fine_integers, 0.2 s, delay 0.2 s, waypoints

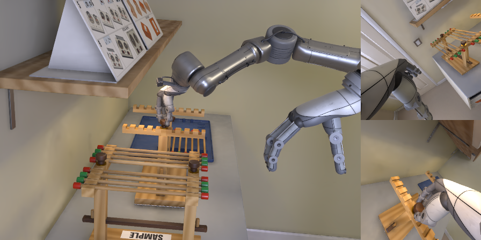R 830 -201 308, 0 -1 -100, 47 -88 0, 22, tips 16 32 134, 25 71 135, 6 70 135, -11 65 131. L 520 431 460, 0 0 -100, -100 0 0, 104, tips 9 10 133, 25 -112 135, 6 -113 135, -11 -113 131. Base. Camera 716 1145 755, 4 -95 -31, -100 -7 6
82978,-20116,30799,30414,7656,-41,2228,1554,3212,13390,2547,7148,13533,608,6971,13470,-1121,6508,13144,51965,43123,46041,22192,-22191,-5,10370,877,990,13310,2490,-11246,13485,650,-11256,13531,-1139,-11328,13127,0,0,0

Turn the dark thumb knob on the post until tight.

82896,-20128,30801,28902,12209,10,2297,1569,3194,13373,2526,7176,13523,609,7017,13477,-1121,6658,13144,51952,43123,46043,22209,-22200,1,10370,877,990,13310,2490,-11246,13485,650,-11256,13531,-1139,-11328,13127,-2,50,0
